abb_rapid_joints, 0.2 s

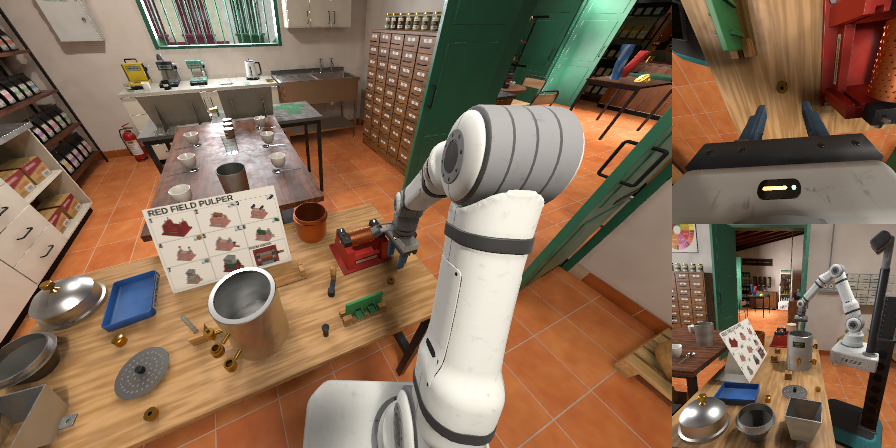R joints 4 20 119 -1 41 65, 503 -33 132, 0 -1 -100, 93 36 0, 51. Torso joints 480. Base. Camera 7 152 719, 75 2 -66, 2 -100 0
MoveAbsJ [4.1,20.4,119.0,-0.5,40.5,65.4], vmax, fine, tool0;
g_MoveTo 50.5;
Set_torso [480.0];
Set_base [0.0,0.0,0.0];

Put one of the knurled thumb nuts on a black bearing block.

MoveAbsJ [4.6,21.7,121.4,0.3,36.8,69.8], vmax, fine, tool0;
